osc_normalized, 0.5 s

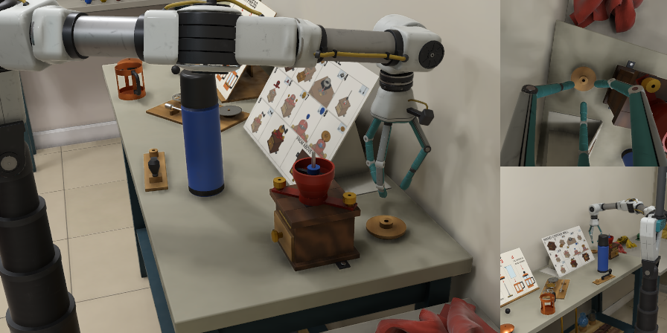R 654 -484 107, -1 0 -100, -91 42 0, 48, tips 0 -28 199, 27 16 199, -28 16 199. Base. Camera -64 -1376 733, 38 80 -46, 90 -44 -4

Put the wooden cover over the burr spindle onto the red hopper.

[0.000, -0.002, -0.219, 0.000, 0.000, 0.000, 0.59, 0.000, 0.035, -0.006, -0.029, -0.021, -0.006, 0.030, -0.020, -0.007, 0.000, 0.000, 0.000]
